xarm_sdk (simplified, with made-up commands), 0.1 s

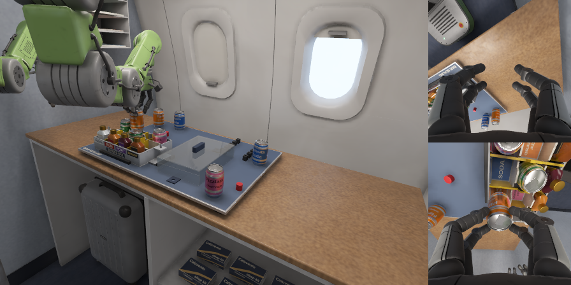R 490 120 168, -5 25 -97, -99 -15 1, 31, tips 19 -24 145, 18 23 146, -18 25 146, -18 -25 146. L 363 445 172, 15 -9 -98, 50 86 0, 51, tips 18 33 147, 18 -33 147, -18 -32 147, -18 33 147. Base. Camera -151 -629 435, 79 48 -38, 54 -84 5
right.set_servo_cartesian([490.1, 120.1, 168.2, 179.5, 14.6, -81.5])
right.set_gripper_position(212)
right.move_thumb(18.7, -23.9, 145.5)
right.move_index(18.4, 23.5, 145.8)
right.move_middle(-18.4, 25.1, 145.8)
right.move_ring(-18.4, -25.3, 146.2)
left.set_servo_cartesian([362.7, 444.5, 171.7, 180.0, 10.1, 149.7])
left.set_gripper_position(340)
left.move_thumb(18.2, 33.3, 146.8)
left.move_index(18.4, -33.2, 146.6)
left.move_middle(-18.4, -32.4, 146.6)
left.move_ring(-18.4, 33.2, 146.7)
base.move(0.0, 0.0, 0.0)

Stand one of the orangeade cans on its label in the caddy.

right.set_servo_cartesian([490.0, 120.3, 153.4, 179.6, 14.6, -81.5])
right.set_gripper_position(111)
right.move_thumb(18.0, -10.6, 140.6)
right.move_index(18.4, 1.3, 137.0)
right.move_middle(-18.4, 2.8, 137.9)
right.move_ring(-18.4, 0.0, 137.2)
left.set_servo_cartesian([362.7, 444.5, 171.8, 180.0, 10.1, 149.7])
left.set_gripper_position(343)
left.move_thumb(18.2, 33.1, 146.7)
left.move_index(18.4, -33.3, 146.5)
left.move_middle(-18.4, -32.7, 146.7)
left.move_ring(-18.4, 33.3, 146.6)
base.move(0.2, 0.0, 0.0)
